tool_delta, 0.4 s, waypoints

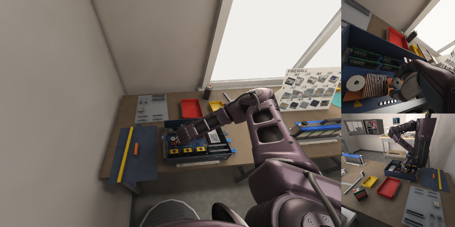R 94 589 344, -1 100 -1, 50 1 87, 28, tips 12 19 104, 20 59 105, 5 60 105, -9 34 51, -18 34 46. Base. Head -12 48. Camera 648, 0 74 67, 100 0 0

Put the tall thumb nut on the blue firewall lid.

R499503498498500595499t500500500i500500500m500499500r500500503l500500502 B500500500
